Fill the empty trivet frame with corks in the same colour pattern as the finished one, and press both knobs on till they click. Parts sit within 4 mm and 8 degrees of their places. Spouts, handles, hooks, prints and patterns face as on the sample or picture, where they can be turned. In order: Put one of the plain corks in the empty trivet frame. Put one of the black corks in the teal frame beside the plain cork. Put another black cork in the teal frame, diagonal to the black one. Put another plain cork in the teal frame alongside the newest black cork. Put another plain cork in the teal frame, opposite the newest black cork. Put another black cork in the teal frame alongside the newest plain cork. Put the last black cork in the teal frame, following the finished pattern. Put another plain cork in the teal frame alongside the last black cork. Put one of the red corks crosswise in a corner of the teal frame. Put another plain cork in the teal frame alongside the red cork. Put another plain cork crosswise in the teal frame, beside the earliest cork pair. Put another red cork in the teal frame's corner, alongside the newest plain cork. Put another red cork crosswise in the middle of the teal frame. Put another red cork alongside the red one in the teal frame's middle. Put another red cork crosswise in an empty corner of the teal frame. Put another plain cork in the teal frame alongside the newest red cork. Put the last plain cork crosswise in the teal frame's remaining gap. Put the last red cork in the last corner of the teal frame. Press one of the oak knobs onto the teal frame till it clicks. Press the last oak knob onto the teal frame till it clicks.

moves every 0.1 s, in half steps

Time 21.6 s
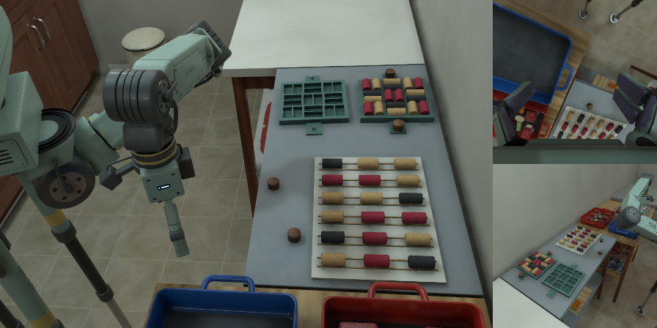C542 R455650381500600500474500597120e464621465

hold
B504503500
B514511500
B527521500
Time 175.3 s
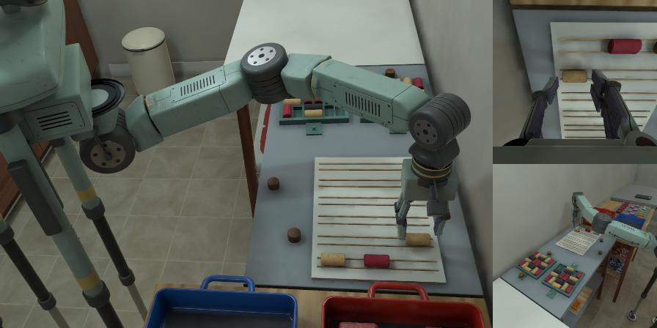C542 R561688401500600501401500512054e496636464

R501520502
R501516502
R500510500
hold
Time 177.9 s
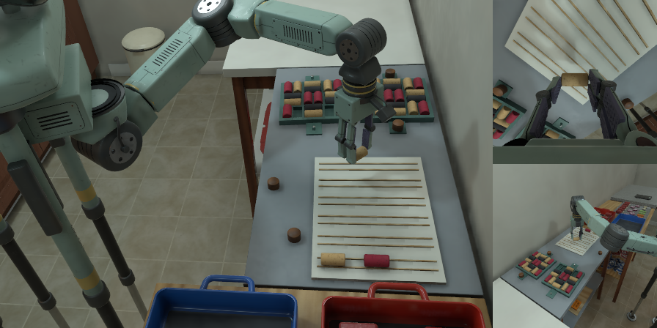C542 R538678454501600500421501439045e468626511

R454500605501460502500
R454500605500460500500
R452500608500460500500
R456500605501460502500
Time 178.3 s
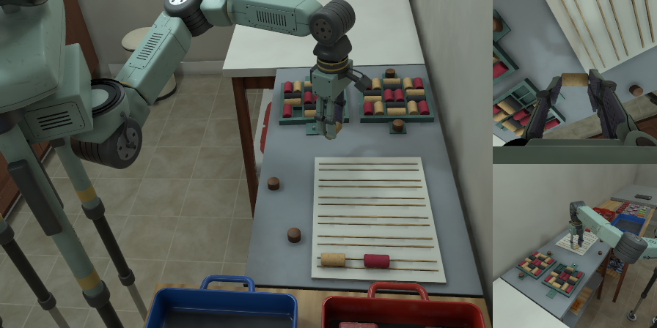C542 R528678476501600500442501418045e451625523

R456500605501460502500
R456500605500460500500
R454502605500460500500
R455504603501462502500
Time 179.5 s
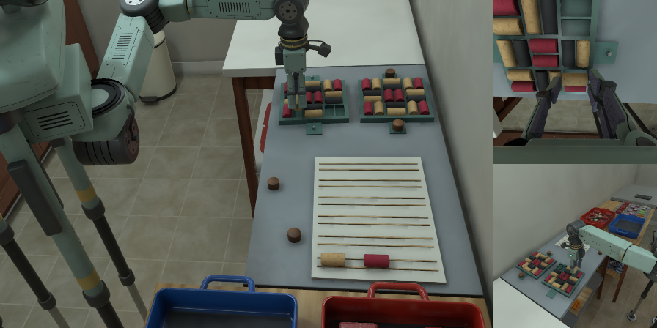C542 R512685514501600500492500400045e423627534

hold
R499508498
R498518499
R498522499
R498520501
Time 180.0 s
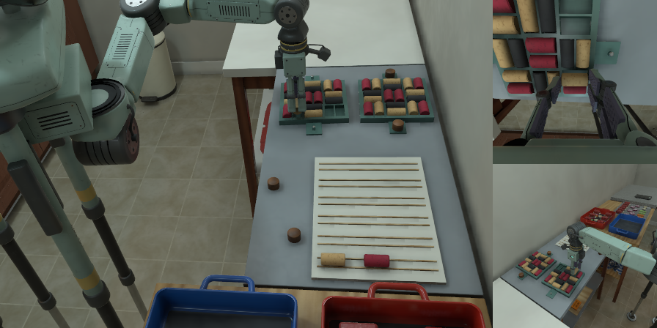C542 R512688513501600500492500400045e423628534

R499516498
R500512500500500500510
R500508500500500500507
hold
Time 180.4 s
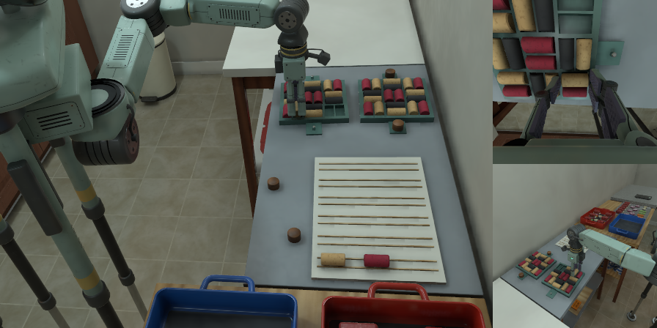C542 R511691513501600500492500400051e423629534

hold
R500498500
R500488500
R502476499500500500477
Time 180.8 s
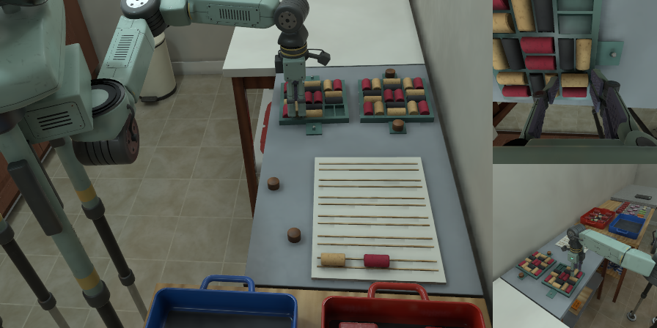C542 R511690513501600500492500400052e423629534

R500478500
R500490500
R500500500502500501500
R502504499504500501500
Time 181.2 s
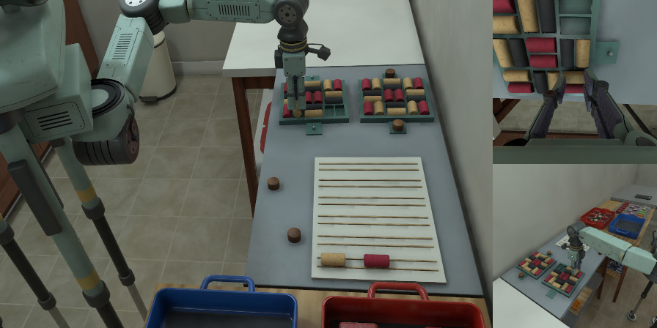C542 R512687513500600501492501400029e423628534

R499506498
R500510500
R500514500
R500518500
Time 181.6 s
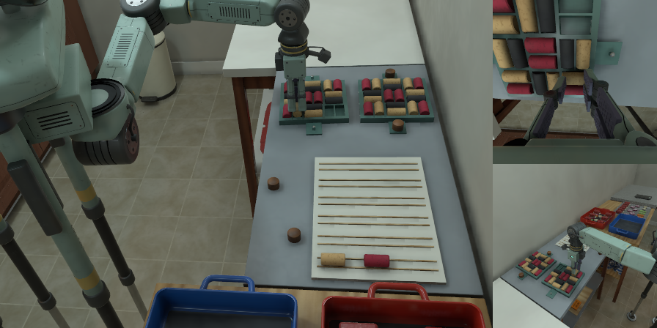C542 R512689513501600502492502400029e424628534

R500524500
R500526500
R500520500
R500518500
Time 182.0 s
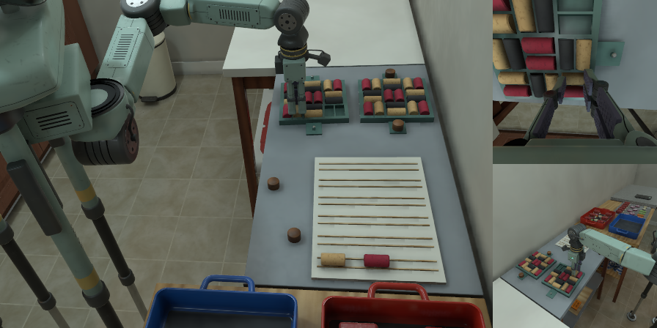C542 R512691513501600502492502400029e424629534

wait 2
R500498500501504502500
R501478496501510502525
R501458477500518500500
R502452451500526500500
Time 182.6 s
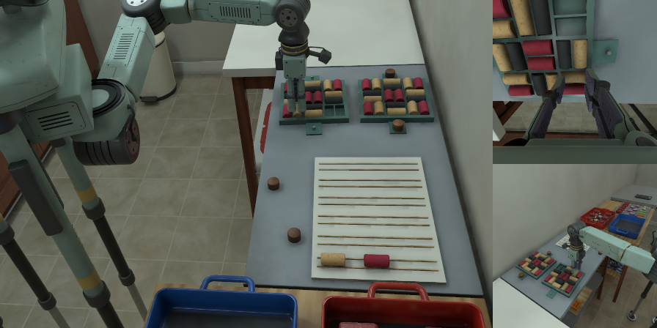C542 R512686511501600502485502401036e424627533

R506466421500534500500
R508484400500538500500
R507496390500540500500
R507500388500540500500
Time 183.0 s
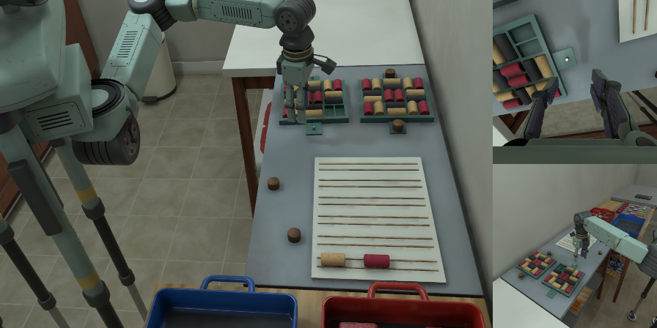C542 R513682495501600502464502407054e431624531

R507500388498540501500
R507500388498540501500
R507500390498540501500
R507502388498542501500
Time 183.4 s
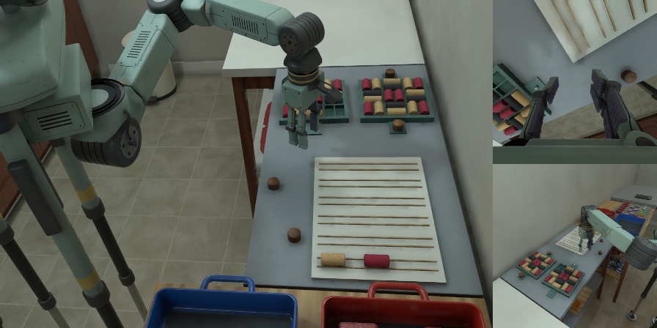C542 R514682468501600502435502424054e445624526

R507502390498540501500
R507502390500540500500
R508500391500540500500
R507500388498540501500
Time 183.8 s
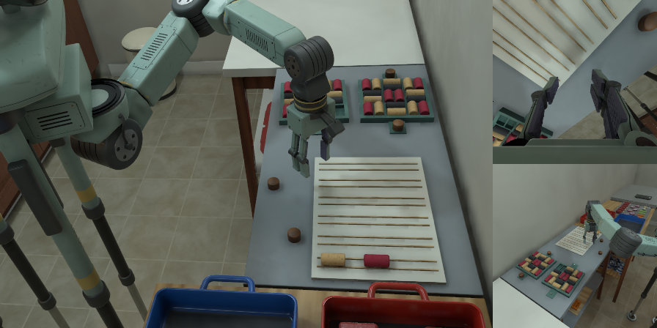C542 R516682445501600502416502446054e460623516

R507500388498540501500
R508500391498540501500
R507500390500540500500
R507502390500540500500
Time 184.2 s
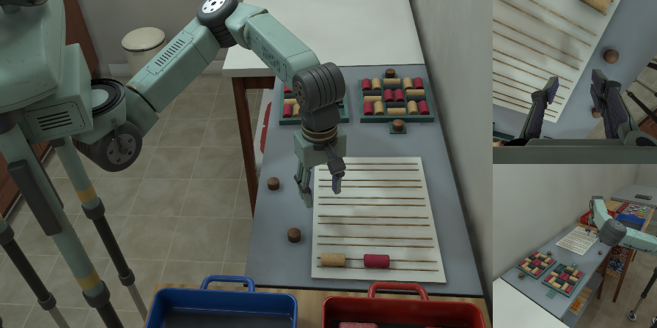C542 R518682421501600501404501473054e475624501

R507502388498540501500
R506502394498538501500
R505504405500536500500
R505508426500528500500
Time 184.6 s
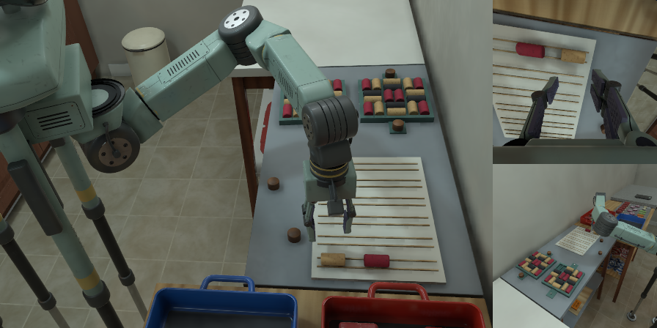C542 R519682399500600501400500501054e487626483

R503516453498520499500
R502520479498512499500
R502516493
R501508498
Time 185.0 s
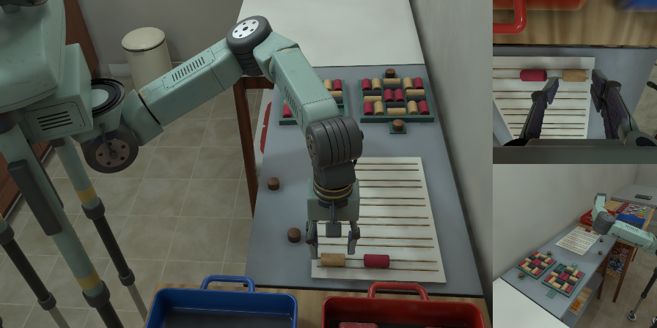C542 R519686392500600500401500512054e490628478

R500504500500500500500
hold
hold
hold
R501506502
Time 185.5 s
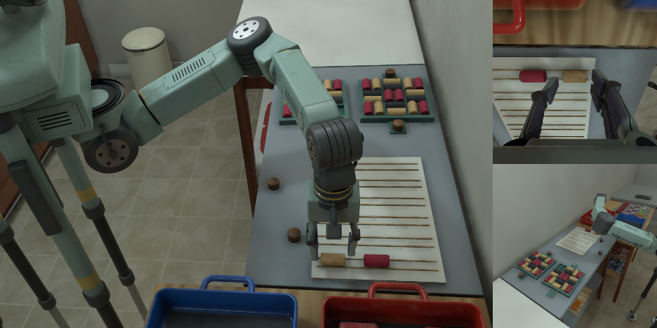C542 R519686392500600500401500512054e490628478

R501514504500502500500
R501520504
R501520502
R501514502
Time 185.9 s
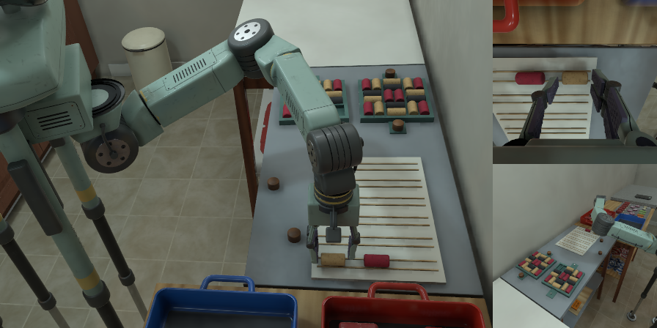C542 R519690393500600500401500513054e490630478

R501510502
hold
hold
R500500500500500500487
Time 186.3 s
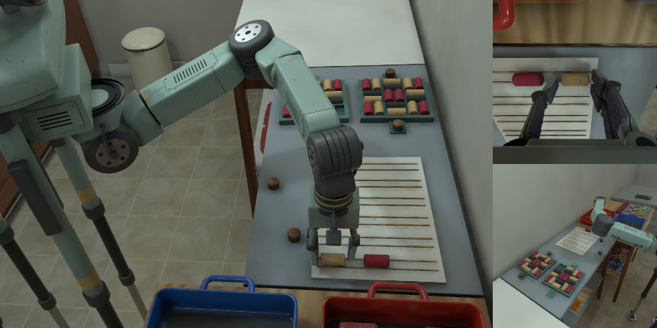C542 R520691393500600501401500513054e491631479

hold
hold
hold
hold
hold
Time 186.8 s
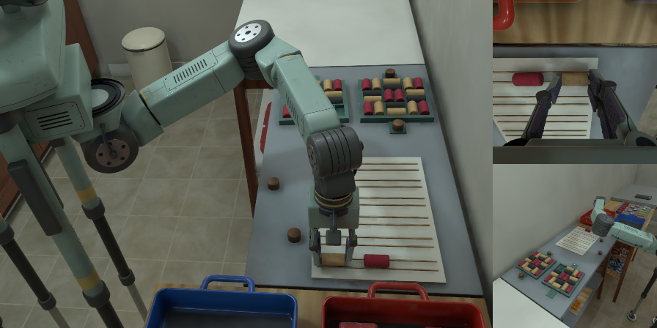C542 R519691393500600501401500513045e491631479

R500496500500500500495
R500484500500498500500
R501468502500492500500
R501450518500482500500
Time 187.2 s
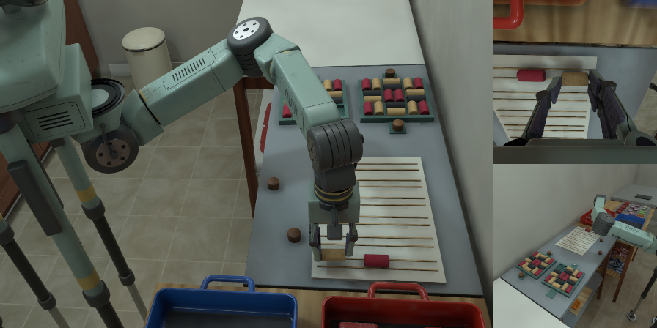C542 R520688393500600500401500510045e490629478

R504440541500474500500
R508452571500466500500
R510472597500460500500
R511490609500460500500
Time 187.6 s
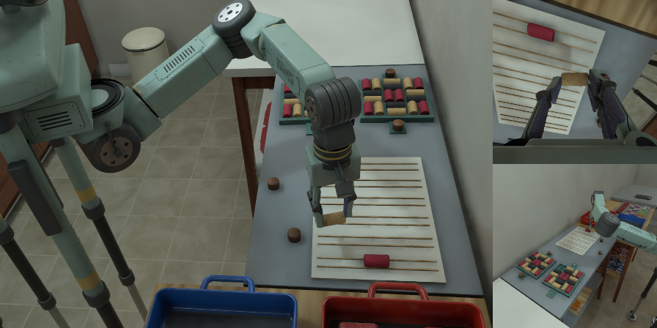C542 R521678410501600500401501483045e483623489

R512496611500460500500
R513500609501460502500
R512500613501460502500
R512500613502460499500
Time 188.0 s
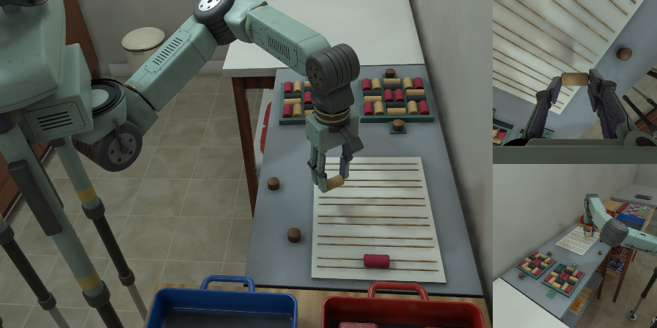C542 R524678434500600500411500455045e472623505

R512500611502460499500
R514500611502460499500
R514500613500460500500
R512500613500460500500
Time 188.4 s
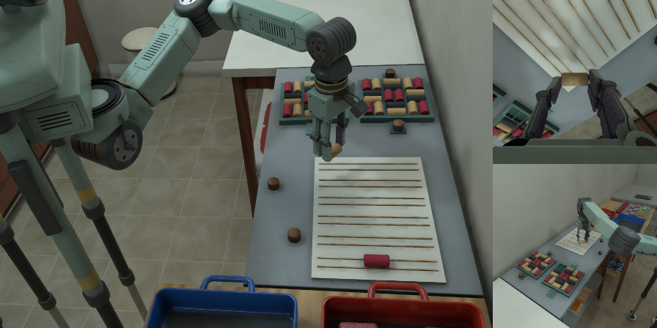C542 R527678457501600500428500431045e460623516

R512500611500460500500
R511500609502460499500
R511498609502460499500
R514498611500460500500
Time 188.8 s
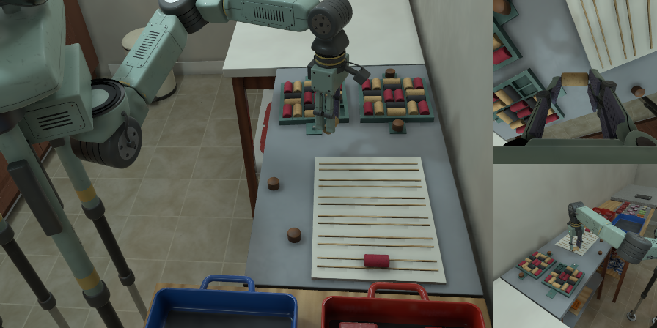C542 R529677481501600500451500413045e450623523

R513500609500460500500
R511502609500460500500
R513504607502462499500
R512514597502464499500
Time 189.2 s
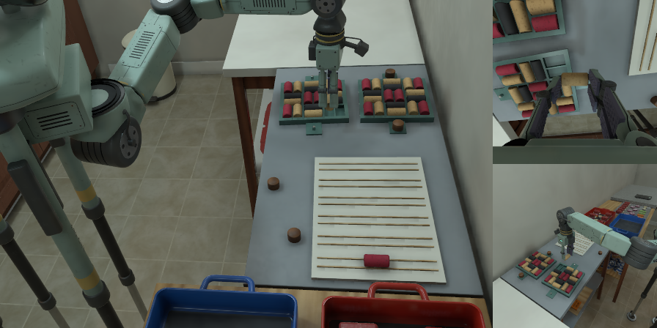C542 R532678504500600500478500402045e444624526

R509524572502472499500
R505530544502480499500
R503528518500488500500
R501520504500494500500
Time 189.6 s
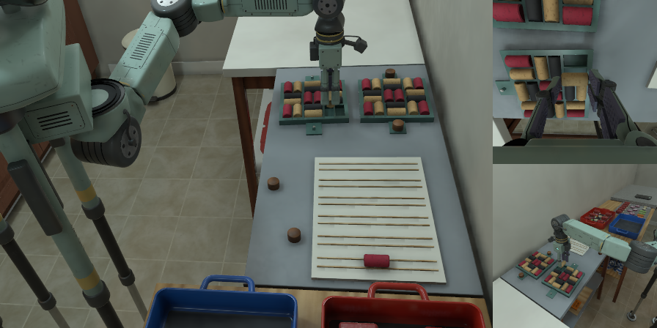C542 R532683512500600500491500400045e443627528

R500510500
R499504498
hold
hold
hold
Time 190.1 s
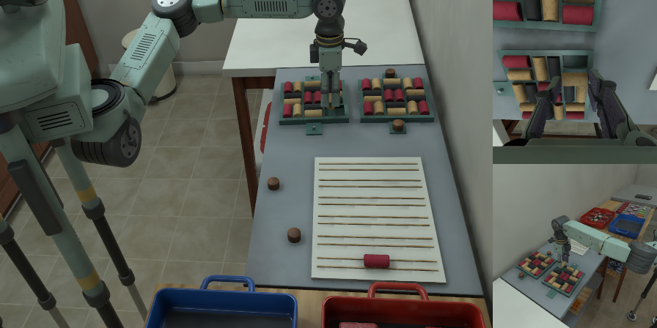C542 R532685512500600500492500400045e443628528

hold
R498508501
R498516499
R498522499
R498522499
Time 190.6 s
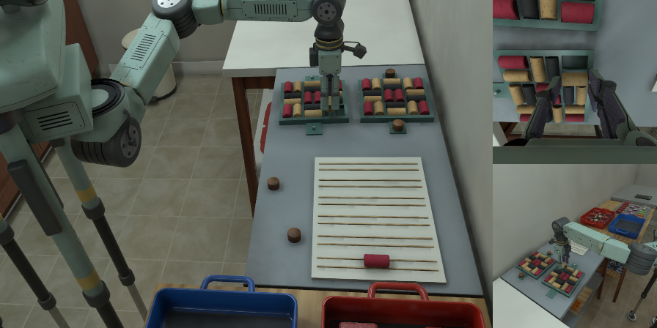C542 R532688512500600500492500400045e443629528

R498518501
R500512500500500500510
R500508500500500500507
hold
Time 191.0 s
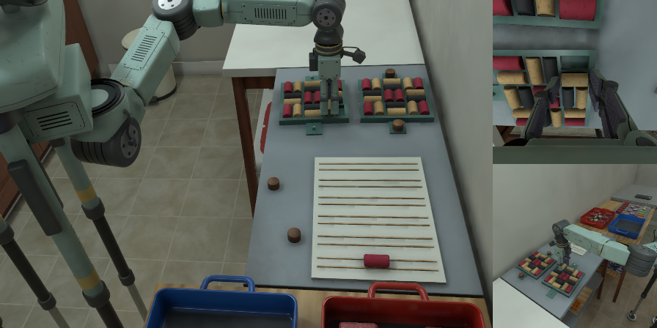C542 R532691512500600500492500400051e443630529

hold
R500496500
R502486499
R502476499500500500477
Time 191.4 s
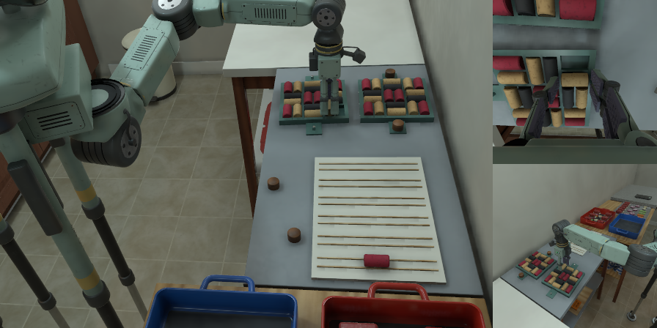C542 R532690512500600500492500400052e443630529

R502480499
R500490500
R500500500502500499500
R500504500504500499500
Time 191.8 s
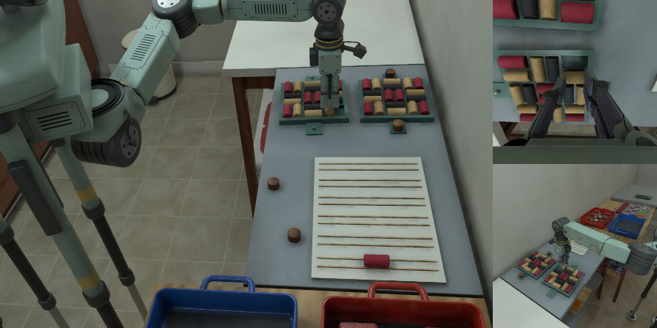C542 R532687512501600501492501400029e443628528

R500506500504500501500
R500508500
R500514500
R500520500
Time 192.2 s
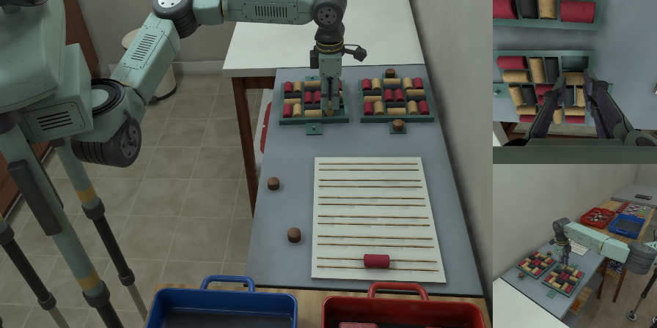C542 R532688512500600503492503400029e443628528

R500524500
R500526500
R500520500
hold
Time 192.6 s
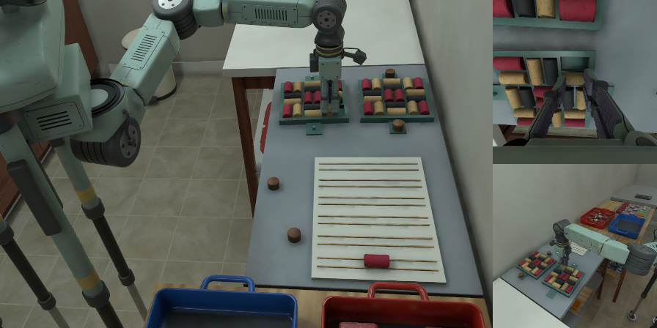C542 R532690511501600503492503400029e444629528

hold
R500496500500504500500
R499478496500508500525
R501458477499516498500
R502450451500526500500
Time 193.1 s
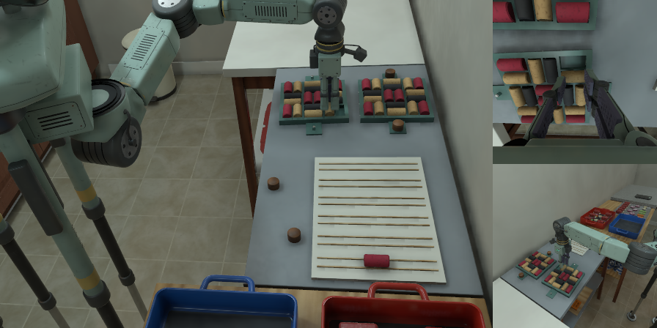C542 R532688511500600502488502401031e443628528

R504466420500534500500
R508484398500540500500
R507496388500540500500
R506498386498540501500
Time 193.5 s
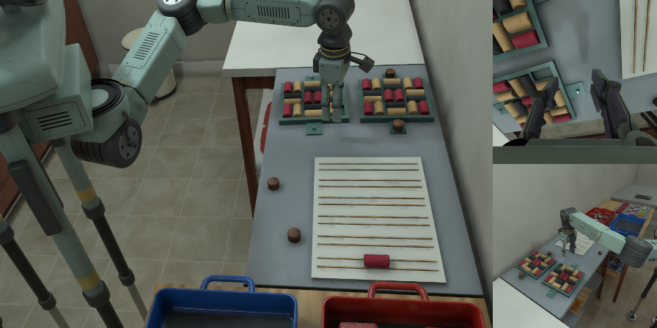C542 R533681490501600502460503409054e449625524

R507500390498540501500
R508502391498540501500
R507502388500540500500
R507500388501540502500
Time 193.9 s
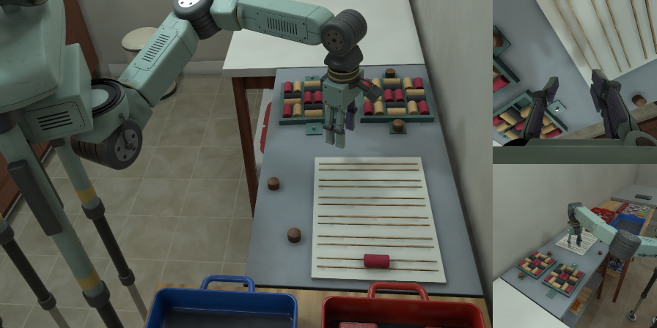C542 R535682467502600502435502424054e460625517

R507500388500540500500
R507500388498540501500
R505500390498540501500
R505500390498540501500
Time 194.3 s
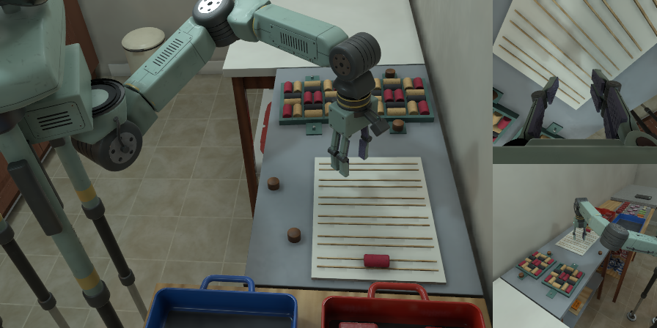C542 R536682443501600501416502446054e472626506

R507502388500542500500
R507502390500540500500
R507500388498540501500
R507500390498540501500
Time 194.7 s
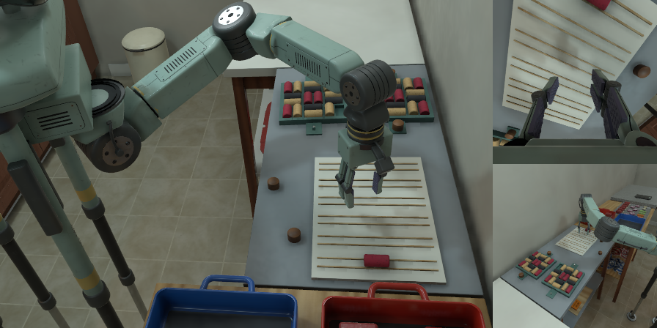C542 R537682420501600501404501473054e483627492

R507502388500542500500
R505502390500540500500
R505504405500534500500
R505508424498528499500
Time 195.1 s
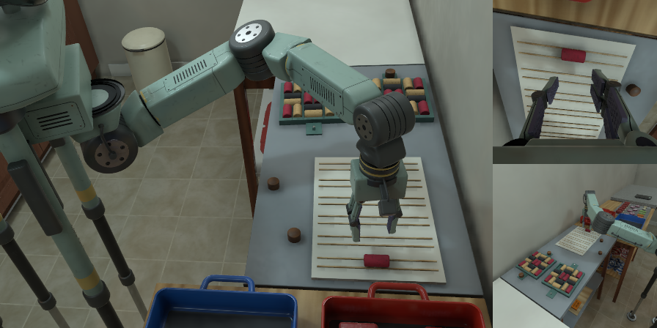C542 R539682397500600501400500502054e492629473

R503516453498518499500
R501520477500510500500
R500516492500506500500
R500510500
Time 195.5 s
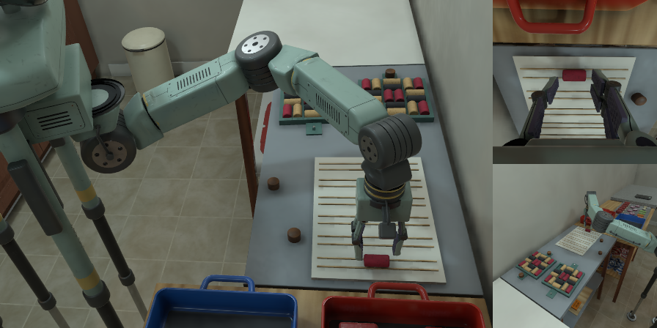C542 R539686390500600501401500512054e494632468

R501504502
hold
hold
R501508502
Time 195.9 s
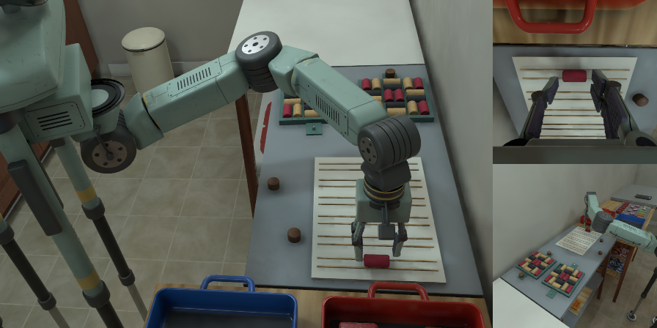C542 R539686390500600500401500512054e494632468

R501516504
R503520503
R502520501500502500500
R500516500
